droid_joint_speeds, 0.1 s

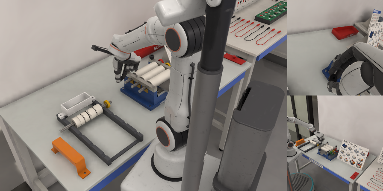R joints 26 -7 132 -55 36 79, 479 -267 964, 18 4 -98, 25 -97 1, 17, tips 21 48 176, 34 86 178, 8 87 178, -14 61 80, -31 59 72. Torso joints 470. Base. Camera -194 654 1762, 40 -67 -63, -86 -51 0

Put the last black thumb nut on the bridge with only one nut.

[0.58, -0.54, 0.40, 0.53, -0.31, -0.82, 0.98, 0.000, 0.000, 0.000, 0.000, 0.000, 0.000, 0.000, 0.000, 0.000, 0.000, 0.000, 0.000, 0.000, 0.000, 0.000, 0.000, 0.000, 0.000, 0.00]
